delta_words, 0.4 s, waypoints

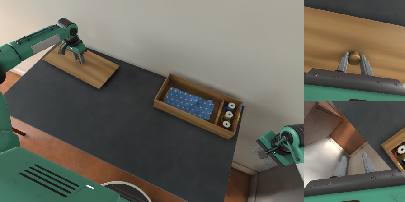R 448 713 197, -1 100 0, -54 0 84, 41. L -362 810 748, 0 100 0, -87 0 49, 30. Base. Camera 1706, 4 85 52, 100 -5 0

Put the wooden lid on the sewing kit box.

R right 1 near 1 tipaway 0 L right 128 up 41 near 59 ccw 1 close 10 B500500500
